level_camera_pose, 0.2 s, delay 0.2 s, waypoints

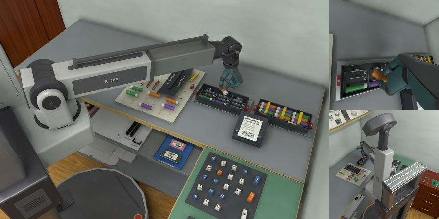R 250 943 1002, -44 87 -22, 83 48 28, 0, tips 15 36 121, 16 63 122, 7 32 70, -8 29 64, -17 31 57. Base. Camera 1030, -2 73 68, 100 2 0
R562736501456587478583548528000t500500500i500500500m500500500r500500500l500500500 B500500500

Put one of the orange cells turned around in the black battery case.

R571738492467582454557557559000t502511496i502490497r500500499l501499501
